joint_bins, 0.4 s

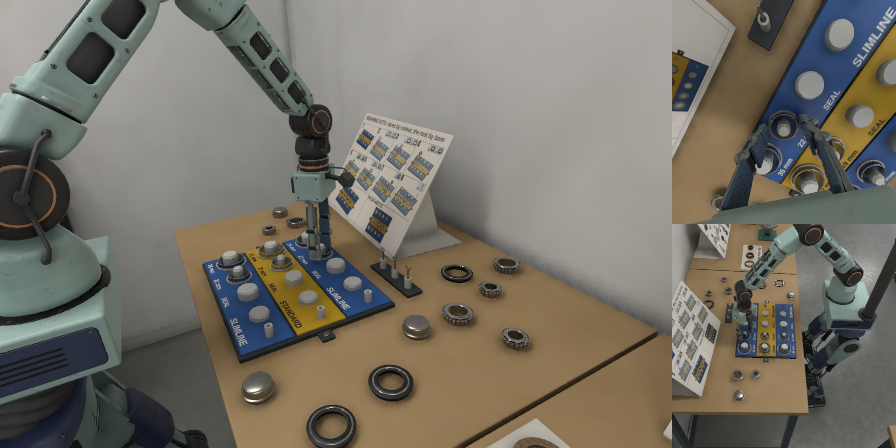R joints -23 40 -5 102 5 39 61, 500 161 25, 0 0 -100, -71 -70 1, 53. Torso joints 392. Base. Camera 188 -591 435, 39 83 -40, 89 -45 -6

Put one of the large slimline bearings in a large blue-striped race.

132 114 125 130 123 137 121 98 128 128 128 128
